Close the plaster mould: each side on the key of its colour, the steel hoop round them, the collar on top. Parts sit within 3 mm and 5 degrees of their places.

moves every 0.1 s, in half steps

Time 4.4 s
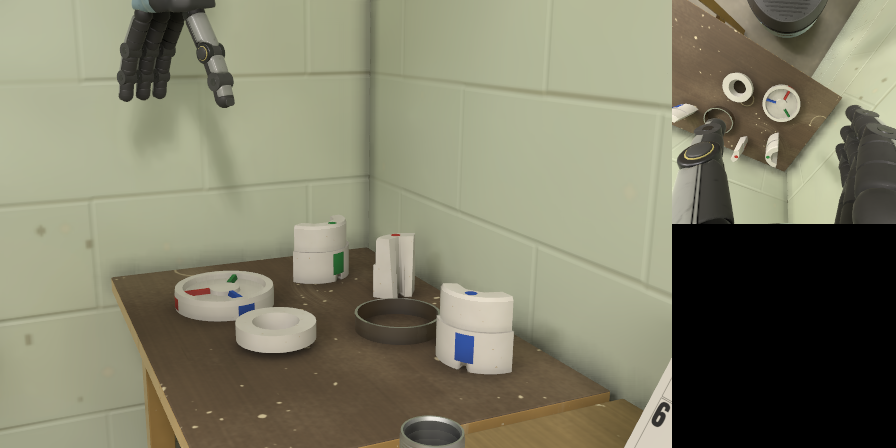C514 R444524533500600499423500564152t500408676i530590678m500590678r470590678e394390451

hold
R504500498500504500500t500503500i500497500m500497500r500497500
R509500495500512500500t500507500i500493500m500493500r500493500
R520500491500526500500t500510500i500490500m500490500r500490500
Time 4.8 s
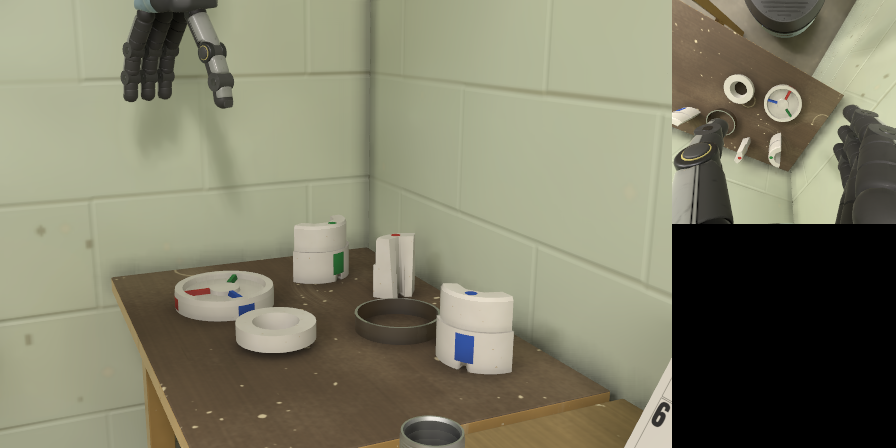C514 R445524532500600499427500569149t500413677i530585679m500585679r470585679e394390451

R530500485500542500500t500510500i500489500m500489500r500489500
R543500478500558500500t500509499i500490499m500490499r500490499
R555498472500572500500t500508499i500490499m500490499r500490499
R560498469500580500500t500507500i500490500m500490500r500490500
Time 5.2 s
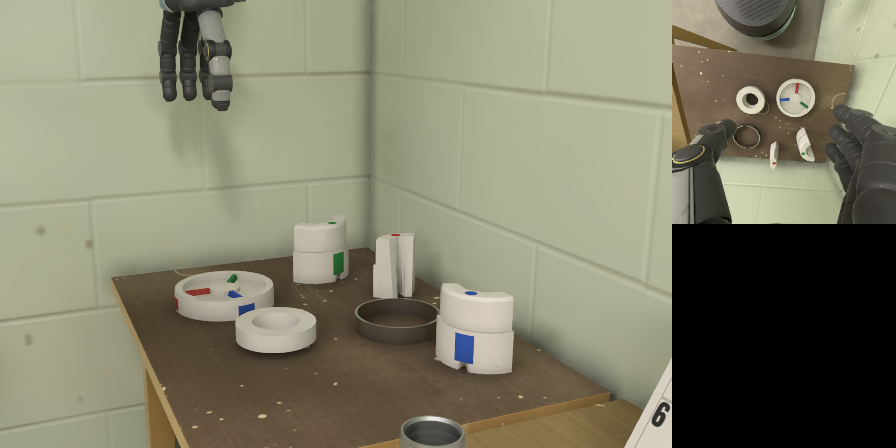C514 R454524528499600499463500593125t500423676i530571678m500571678r470571678e395391451

R563500468500582500500t500506500i500489500m500489500r500489500
R563500468500582500500t500507500i500489500m500489500r500489500
R563500468500584500500t500508500i500488500m500488500r500488500
R562500467500584500500t500508499i500488500m500488500r500488500
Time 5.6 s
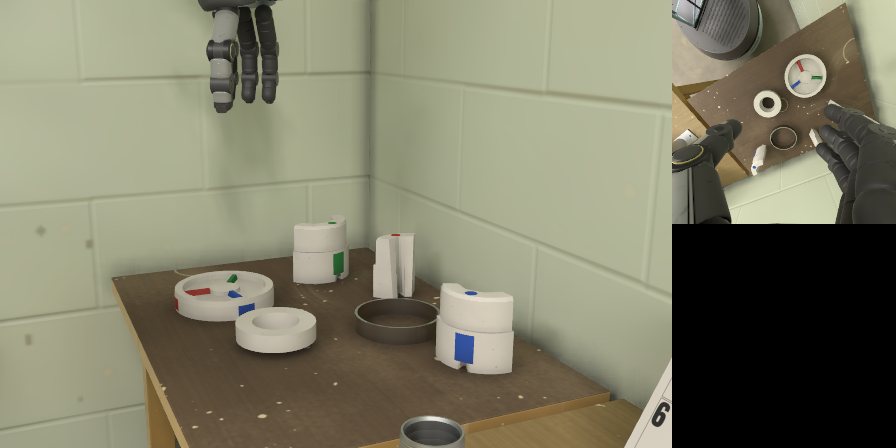C514 R467524521499600500521500598104t500431676i530558678m500558678r470558678e398392453

R562500467498584499500t500509499i500488500m500488500r500488500
R562500467498582499500t500509500i500488500m500488500r500488500
R562500470501582498500t500510500i500488500m500488500r500488500
R562500470501582498500t500511500i500488500m500488500r500488500
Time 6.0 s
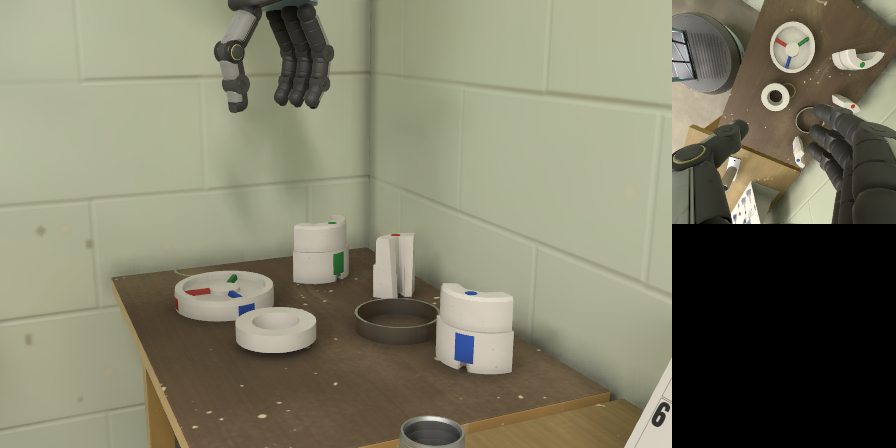C514 R480524515499600500572501570080t500441676i530544678m500544678r470544678e401394455

R563500468500584500500t500511500i500488500m500488500r500488500
R562500467500584500500t500510500i500488500m500488500r500488500
R563502468500584500500t500510500i500495500m500495500r500495500
R563500468498584499500t500511500i500495500m500495500r500495500
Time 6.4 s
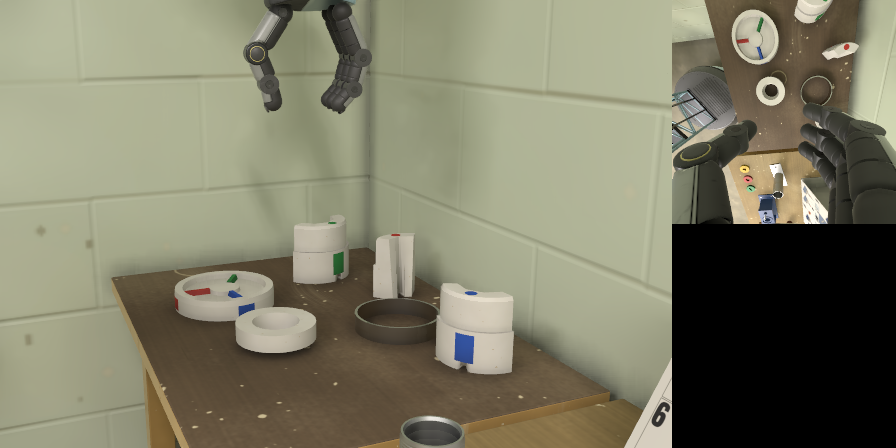C514 R493524509499600500598501517057t500452676i530533678m500533678r470533678e405397458

R563500468498582499500t500512500i500497500m500497500r500497500
R560500469500582500500t500512500
R560500469501584498500t500504500i500499500m500499500r500499500
R562506467501584498500t500506498i500495499m500495499r500495499
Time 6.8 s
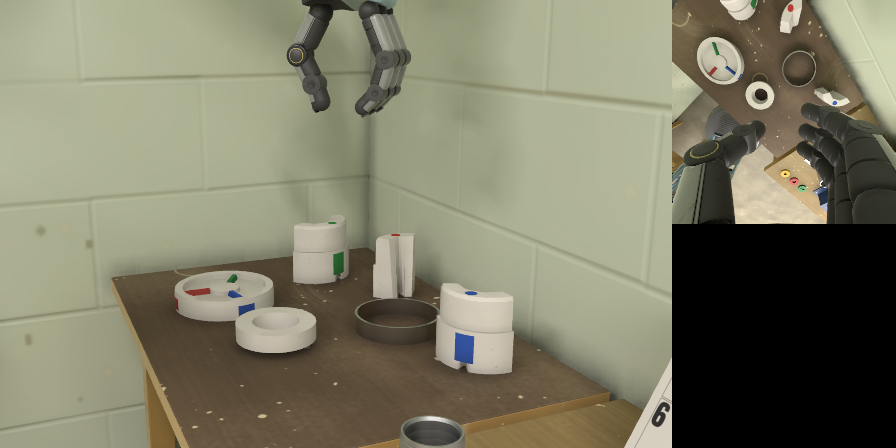C514 R505524502500600500591500459045t500462676i530530678m500530678r470530678e410401463

R563516468500584500500t500502500i500499500m500499500r500499500
R563536468500584500500t500505500
R563554468500582500500
R562574470500582500500t500506499i500497500m500497500r500497500
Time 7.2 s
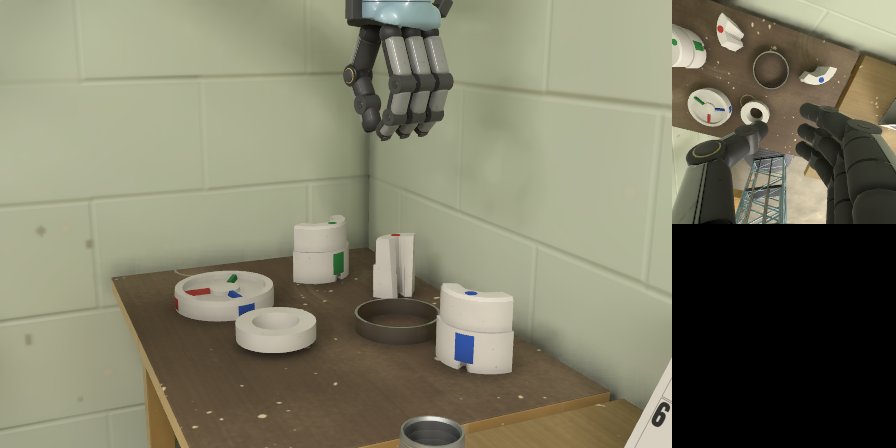C514 R518532496499600500554501416039t500467676i530529678m500529678r470529678e418408468

R563586468498584499500t500514496i500493498m500493498r500493498
R562596467498584499500t500501500i500501500m500501500r500501500
R560598469501584498500
R560596469501582498500
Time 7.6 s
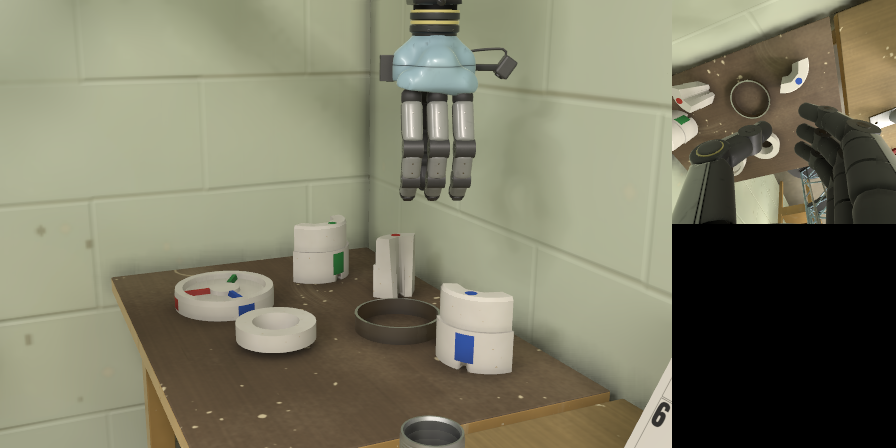C514 R530551490499600500497500400034t500471675i530528678m500528678r470528678e430423476

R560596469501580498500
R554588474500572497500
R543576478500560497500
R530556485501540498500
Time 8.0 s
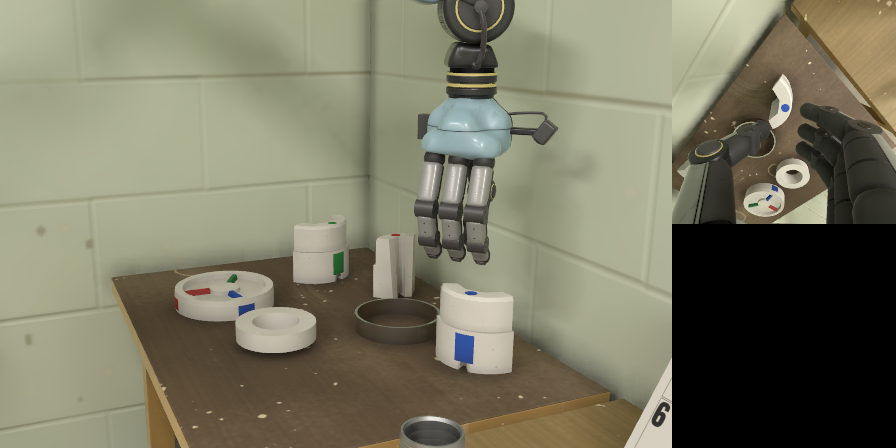C514 R541568485500600500452500412037t500469676i530529678m500529678r470529678e441438481

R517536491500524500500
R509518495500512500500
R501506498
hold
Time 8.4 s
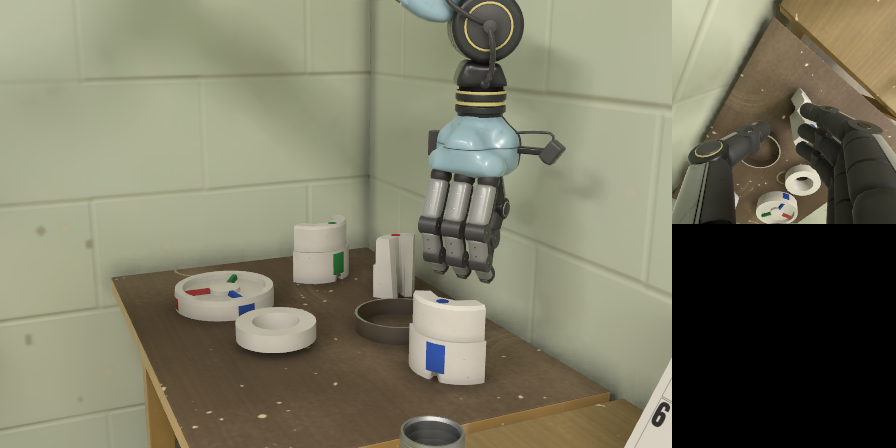C514 R542572484499600500445500417037t500469676i530529678m500529678r470529678e444443482

hold
hold
R489500491
R476500481
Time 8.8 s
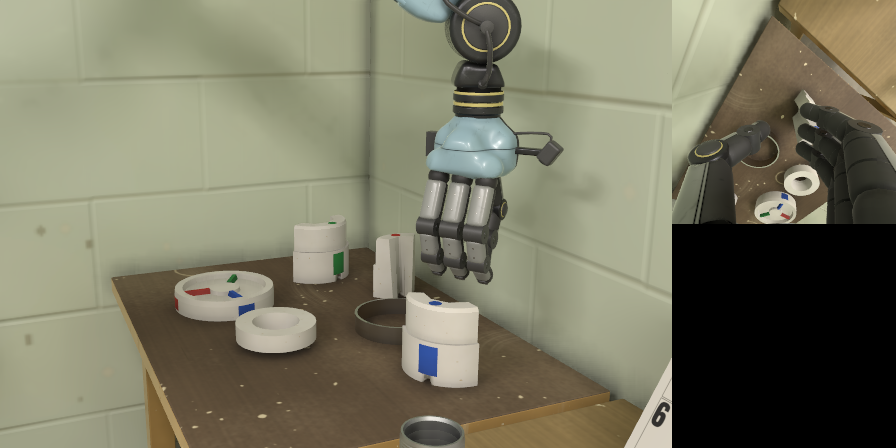C514 R541572483499600500445500416037t500469676i530529678m500529678r470529678e443443482

R456498468500502500500
R444498461500504500500
R452500464500504500500
R467498477
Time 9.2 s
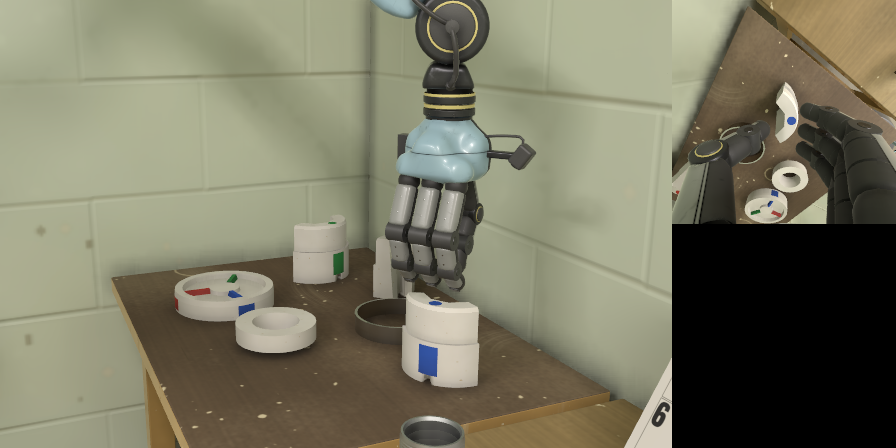C514 R532572476500600501443500418037t500469676i530529678m500529678r470529678e439435480

R486500489
hold
R500500500
hold
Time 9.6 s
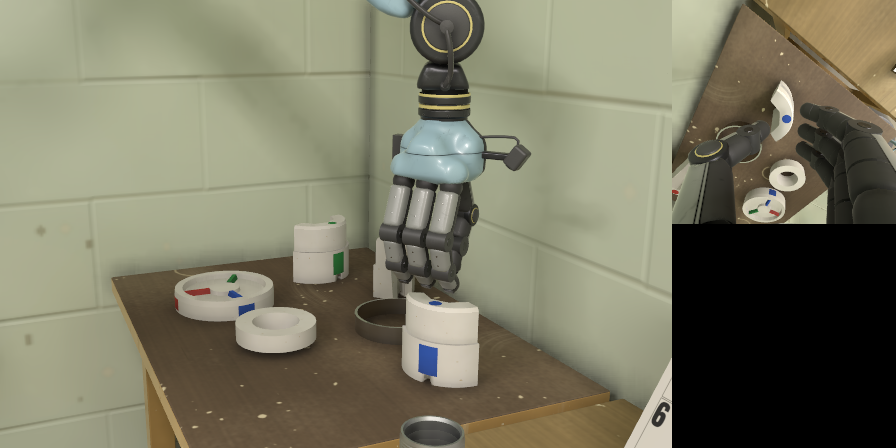C514 R531572475500600500443500418037t500469676i530529678m500529678r470529678e438434479

hold
R497506498497500500500
R495514496
R496528499
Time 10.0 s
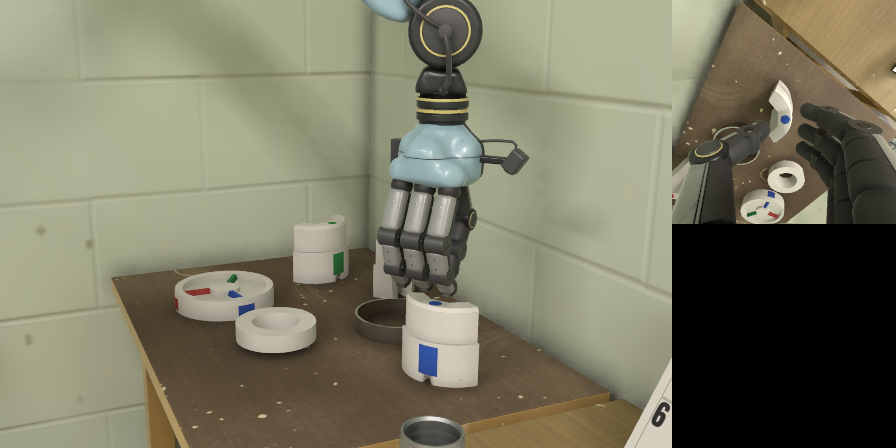C514 R530574475499600499443499418037t500469676i530529678m500529678r470529678e438434480

R498538499
R500546500
R500548500t500501500i500499500m500499500r500499500
R500542500t500504500i500496500m500496500r500496500
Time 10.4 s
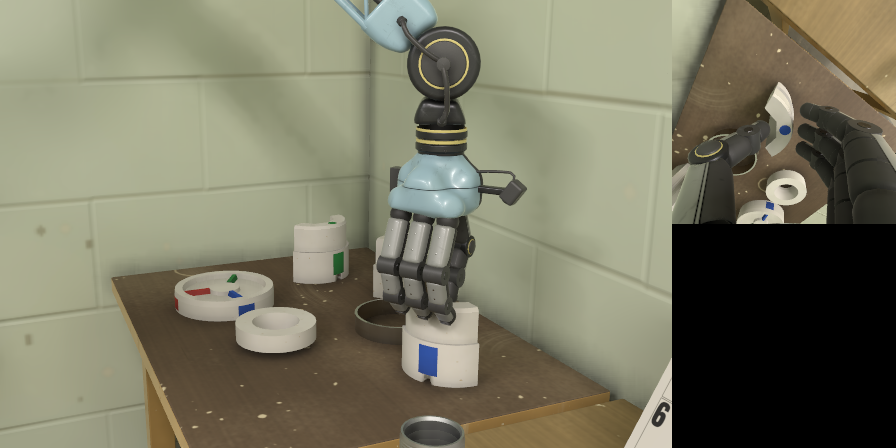C514 R530583474499600499443499418036t500469676i530529678m500529678r470529678e441439481

R500532500
R500520500t500504500i500496500m500496500r500496500
R500512500t500504500i500496500m500496500r500496500
R500506500t500504500i500496500m500496500r500496500
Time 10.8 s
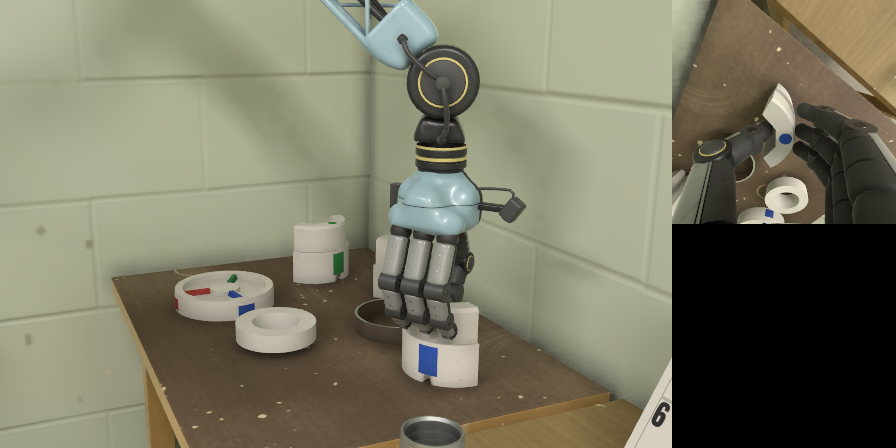C514 R530587474499600499443499418027t500474675i530524678m500524678r470524678e443442481

Rt500504500i500496500m500496500r500496500
Rt500504500i500496500m500501500r500496500
Rt500504500i500496500m500501500r500496500
Rt500499500i500496500r500496500
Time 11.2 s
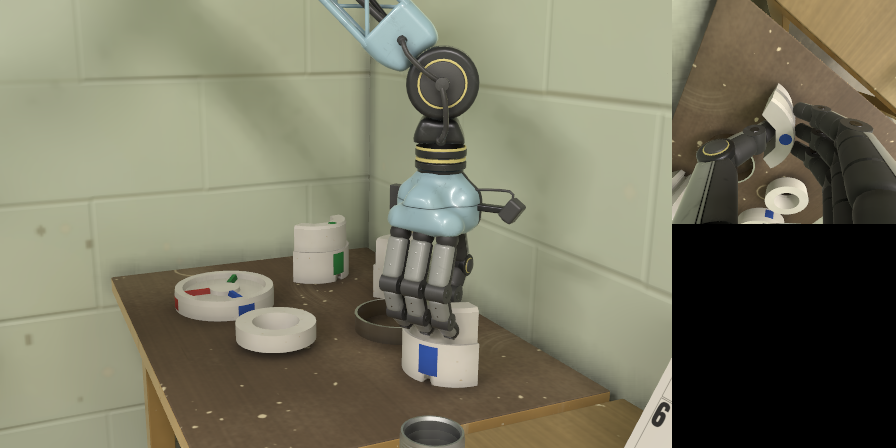C514 R530587475499600499443499418024t500477676i530519678m500524678r470519678e443442481

Ri500496500r500496500
Ri500496500r500496500
Ri500496500r500496500
Ri500496500r500496500
Ri500501500r500501500
Rt500509497i500496498m500495498r500496498
Rt500519493i500492496m500490497r500492496
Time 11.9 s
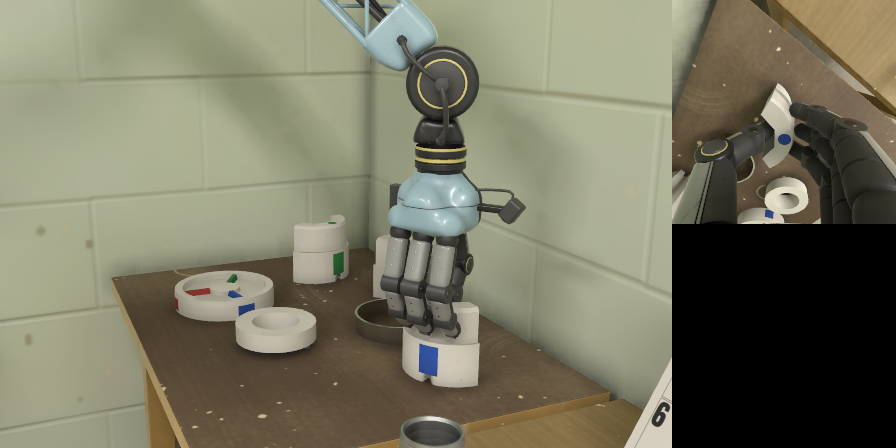C514 R530587474499600499443499418025t500476675i530515678m500523678r470515678e443442481

Rt500525489i500487495m500487496r500487495
R500494500t500523490
R497486500m500488496r500487495
R488468508500494500500
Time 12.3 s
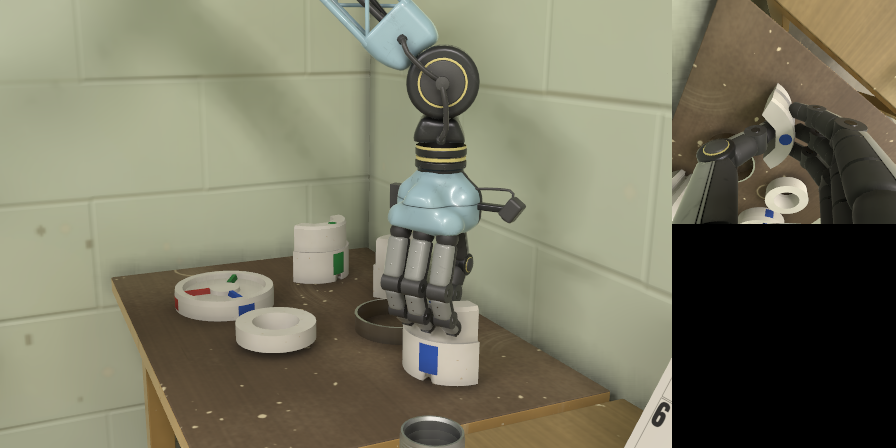C514 R530587475499600499443499418020t500479675i530514677m500522677r470514677e443442481

R473448522500486500500
R455430541500478500500
R437422557500470500500
R423426569499462502500
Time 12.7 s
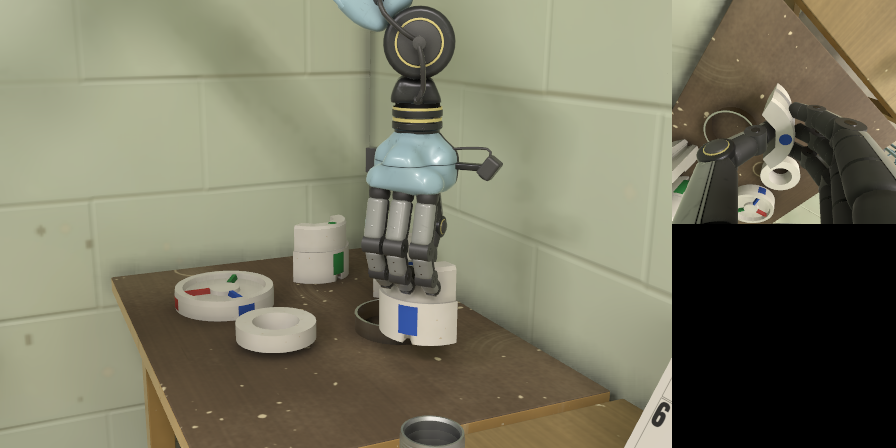C514 R522574482500600499455499410020t500479675i530514677m500522677r470514677e433431482

R411440577499456502500
R404462582499454502500
R403480584502452501500
R403492584502452501500
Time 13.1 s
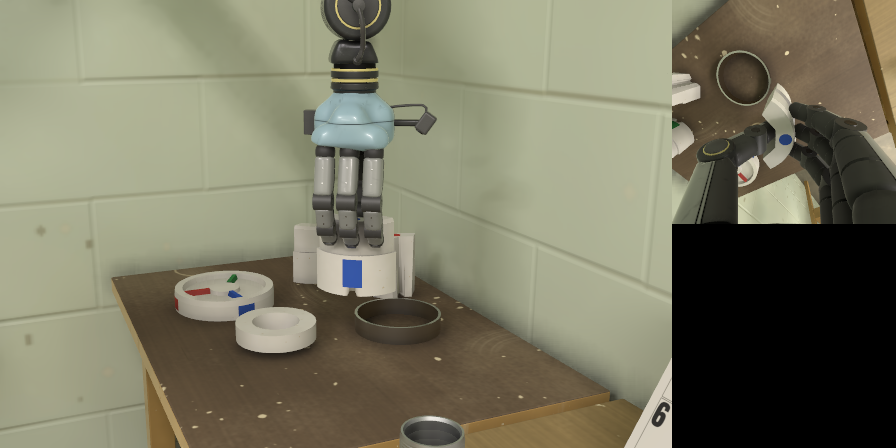C514 R503566498500600499486499401020t500479675i530514677m500522677r470514677e418419485

R404496585502452501500e451470507
R403498584499454502500e453474508
R404498582499454502500e454478510
R404500582502454501500e454482512
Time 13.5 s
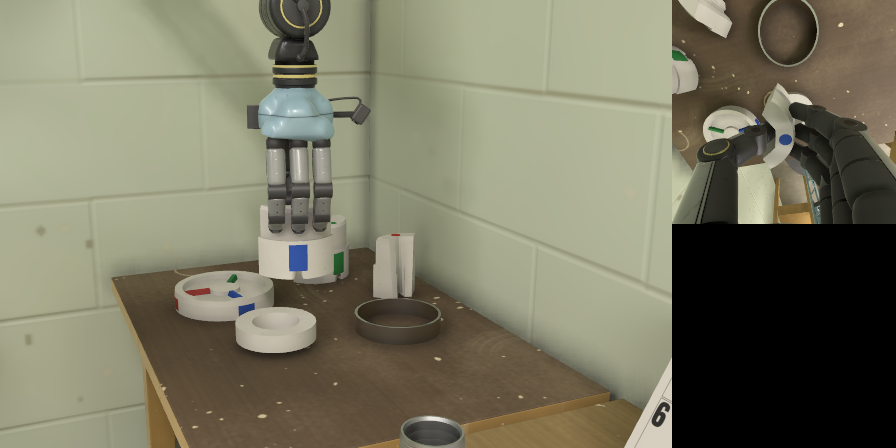C514 R484566514500600498519498402020t500479675i530514677m500522677r470514677e408413487

R404502582502454501500e458486515
R413512574502458501500
R426524564502464501500
R446532546502472501500
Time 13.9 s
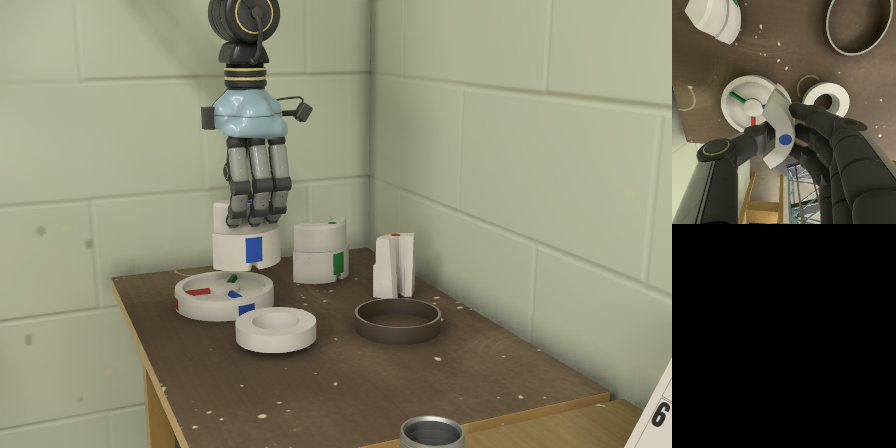C514 R466568529500600499547499412020t500479675i530514677m500522677r470514677e401412491

R464528533500482500500
R482516516500492500500
R492506507
hold
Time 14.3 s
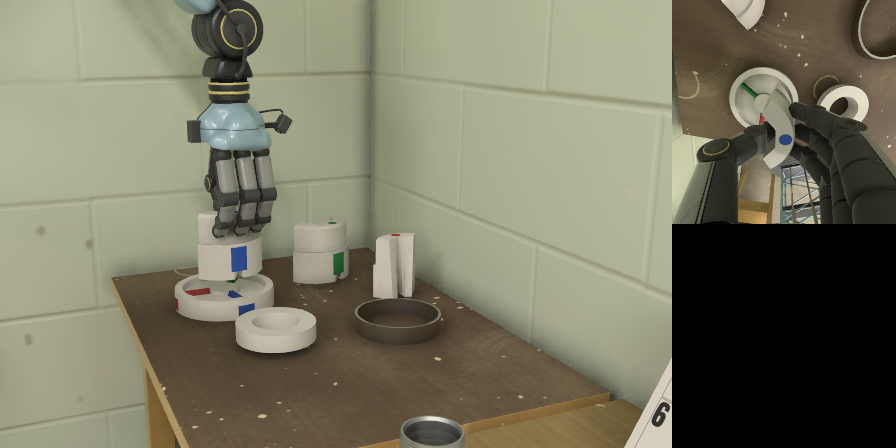C514 R461573534500600499554499416020t500479675i530514677m500522677r470514677e400414494

hold
R501502498500498500500
R503506500
R503512500
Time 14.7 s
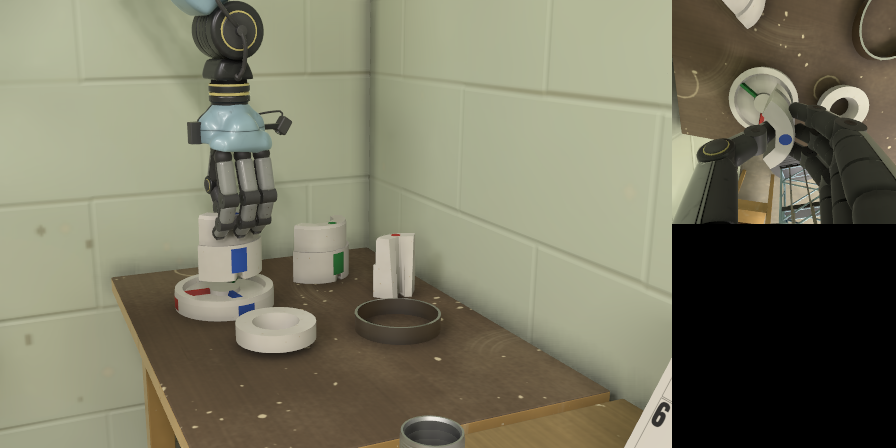C514 R461573534500600499555499417020t500479675i530514677m500522677r470514677e400414494

R502516501498500499500
R502518501
R499520502
R500518500
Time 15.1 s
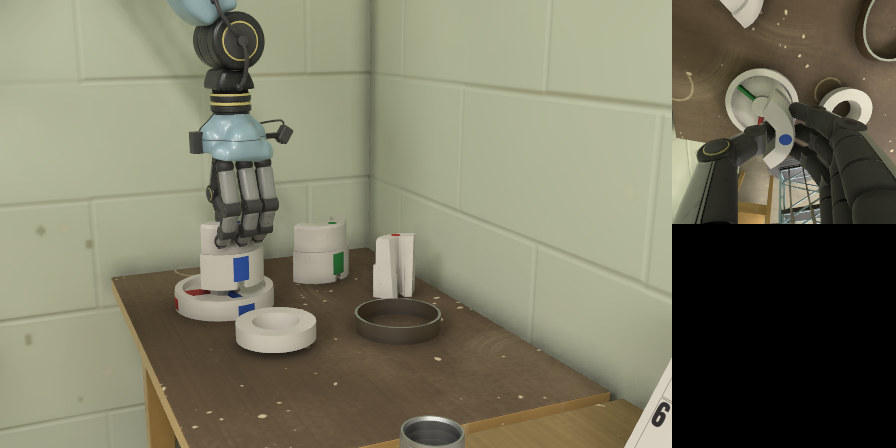C514 R461577534500600498555498417020t500479675i530514677m500522677r470514677e401417496

R498516499
R500512500
R500512500
R500512500
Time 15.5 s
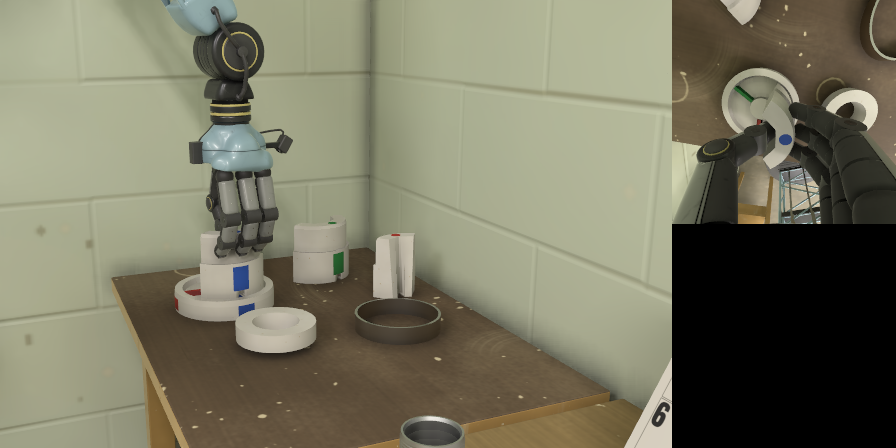C514 R461581534500600498555498417020t500479675i530514677m500522677r470514677e403418497

R500510500
R498506499
hold
hold
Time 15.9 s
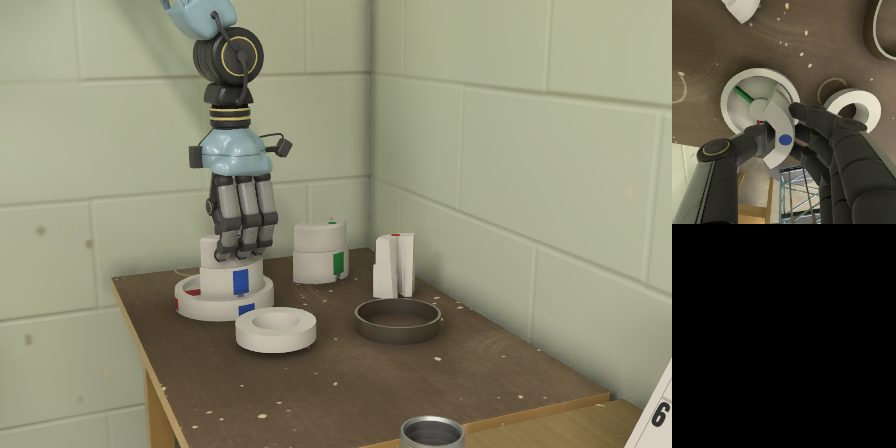C514 R461582534500600498555498417020t500479675i530514677m500522677r470514677e403419498

R501502498
hold
Rt500511496i500494498m500494498r500494498
Rt500499500i500499500m500499500r500499500
Ri500501500m500501500r500501500
hold
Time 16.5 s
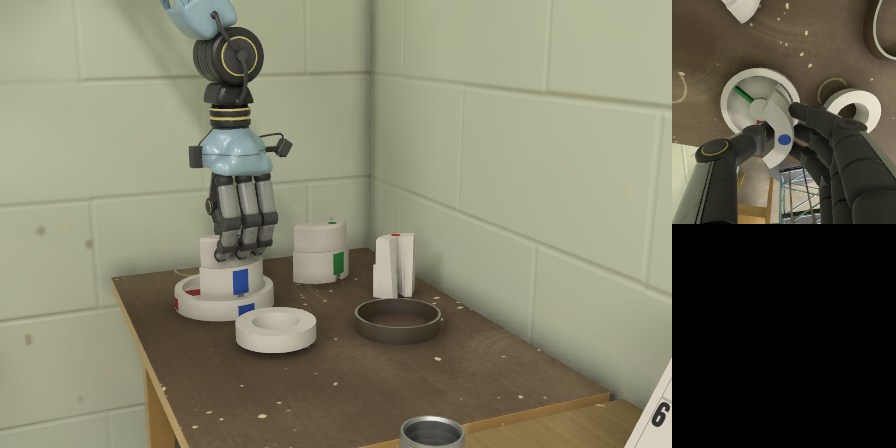C514 R461582534500600498555498417023t500476675i530514678m500522677r470514678e403419498

Rt500500499i500502500m500502500r500502500
Ri500502500
R501500498t500496500i500506500m500505500r500506500
Rt500491500i500512500m500508500r500512500
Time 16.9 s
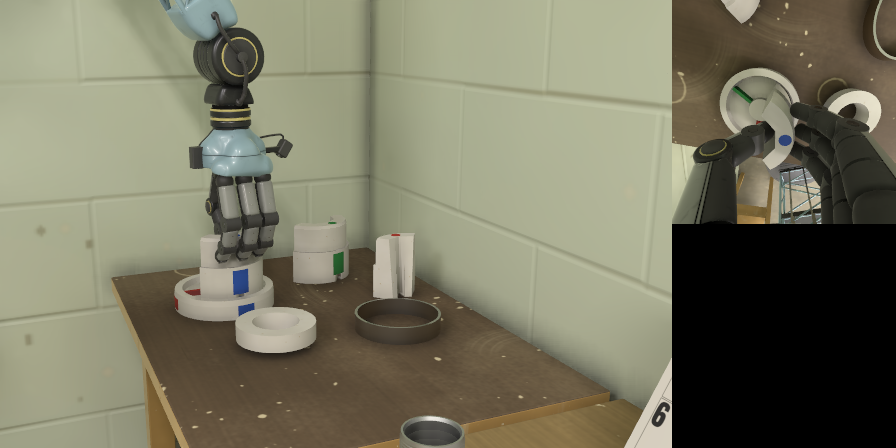C514 R461582534500600498555498417026t500475675i530517677m500524677r470517677e403419498

Rt500489501i500512500r500512500
R500492500m500504501
R500482500t500498501m500500501
R500460500t500502501
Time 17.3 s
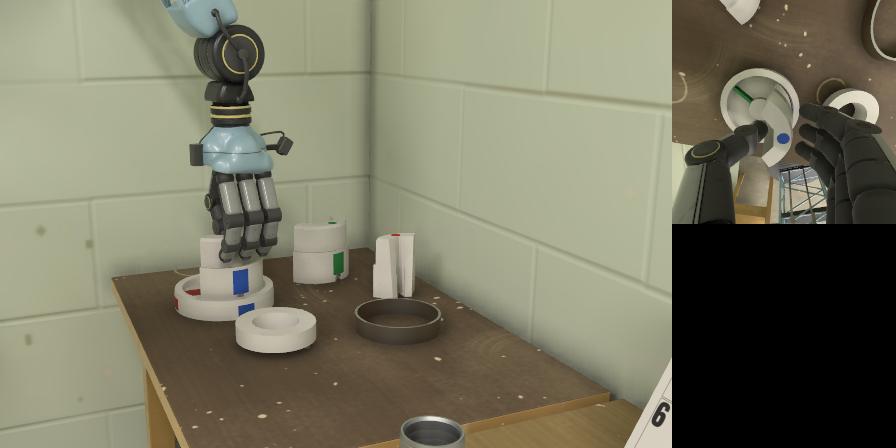C514 R461580534500600498555498417042t500466675i530528678m500531678r470528678e403418497

R502440501
R510432513500498500500t500502500
R523440526500496500500
R544460550500492500500
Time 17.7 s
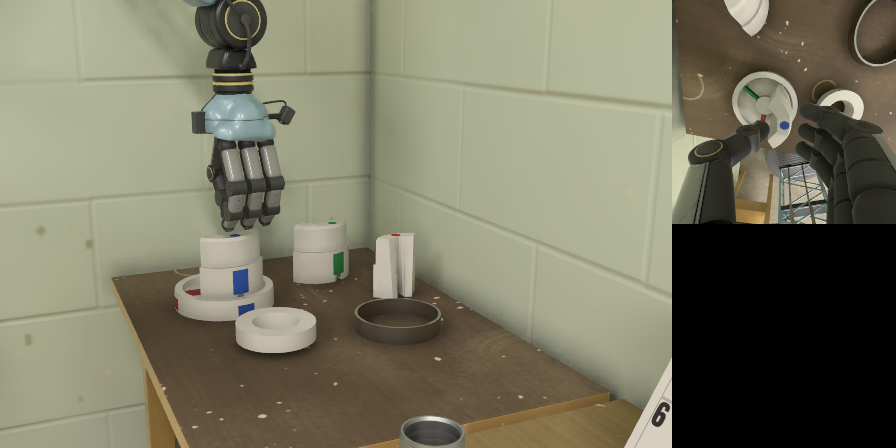C514 R463568536501600498556498417038t500468676i530529678m500530678r470529678e399413494

R562478570502488501500
R576494588502486501500
R585498596502486501500
R589500601501486498500
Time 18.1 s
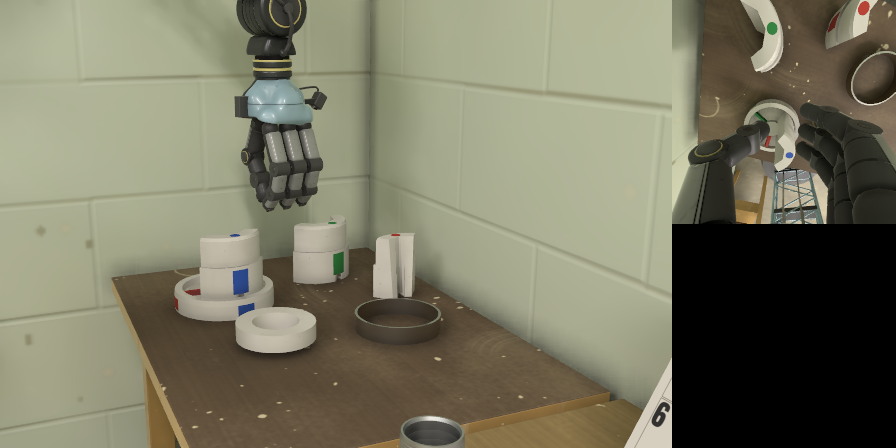C514 R477565553500600499563499423038t500468676i530529678m500530678r470529678e406423500

R589502601503486500500
R577516589503486500500
R566528575503488500500
R546532552503492500500
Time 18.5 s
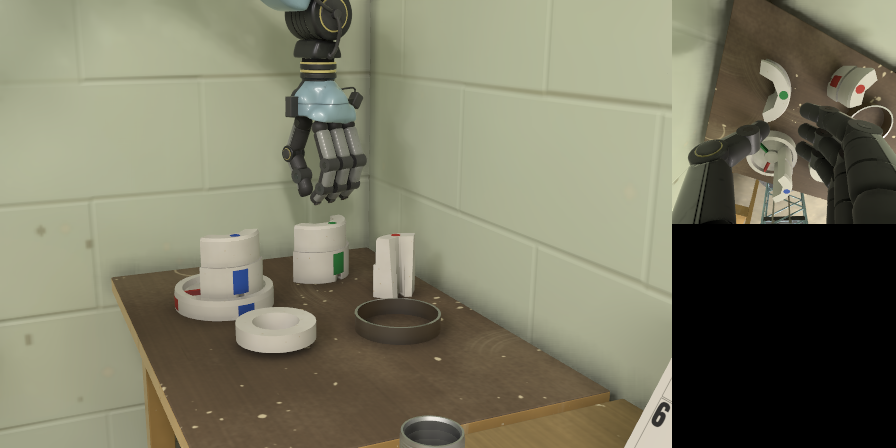C514 R493568571499600499570500429038t500468676i530529678m500530678r470529678e417441508

R528526532
R514516514502498497500
hold
hold
